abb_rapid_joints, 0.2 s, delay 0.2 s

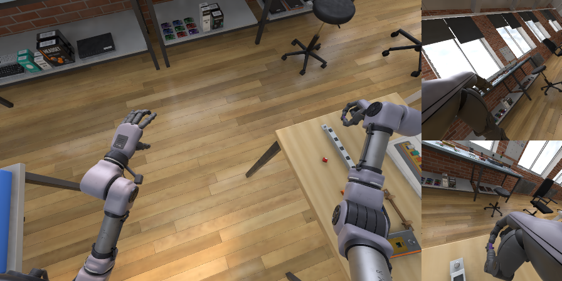R joints 38 22 65 27 -69 7, 661 -438 36, 1 23 -97, 97 -22 -4, 4, tips 15 31 108, 22 55 110, 5 45 63, -12 43 55, -28 40 51. L joints -25 11 138 7 -36 6, 428 271 108, 63 -10 -77, -77 5 -63, 96, tips 15 12 123, 26 -105 124, 5 -106 125, -16 -106 122, -40 -102 103. Torso joints 455. Base. Camera 215 11 683, 36 7 -93, 20 -98 0
T_ROB_R: MoveAbsJ [38.1,22.0,65.1,26.7,-69.0,7.3], vmax, fine, tool0;
T_ROB_R: g_MoveTo 4.3;
T_ROB_R: Set_thumb [14.9,30.9,108.1];
T_ROB_R: Set_index [21.6,55.3,109.6];
T_ROB_R: Set_middle [5.0,45.1,63.0];
T_ROB_R: Set_ring [-11.8,42.6,55.3];
T_ROB_R: Set_little [-27.7,39.9,51.4];
T_ROB_L: MoveAbsJ [-25.1,10.6,138.1,6.6,-36.1,6.4], vmax, fine, tool0;
T_ROB_L: g_MoveTo 96.0;
T_ROB_L: Set_thumb [15.0,12.0,123.1];
T_ROB_L: Set_index [25.9,-105.5,124.4];
T_ROB_L: Set_middle [5.0,-106.2,125.3];
T_ROB_L: Set_ring [-16.1,-106.3,121.7];
T_ROB_L: Set_little [-39.7,-102.0,103.2];
Set_torso [455.4];
Set_base [0.0,0.0,0.0];

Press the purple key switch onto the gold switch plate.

T_ROB_R: MoveAbsJ [35.1,21.3,72.5,16.1,-72.1,7.1], vmax, fine, tool0;
T_ROB_R: g_MoveTo 0.0;
T_ROB_R: Set_thumb [16.0,38.1,105.3];
T_ROB_R: Set_index [20.6,47.6,105.2];
T_ROB_R: Set_middle [5.0,44.4,62.6];
T_ROB_R: Set_ring [-11.6,42.2,55.6];
T_ROB_R: Set_little [-27.5,40.0,51.3];
T_ROB_L: MoveAbsJ [-25.1,10.7,138.1,6.6,-36.1,6.5], vmax, fine, tool0;
T_ROB_L: Set_index [25.9,-105.4,124.4];
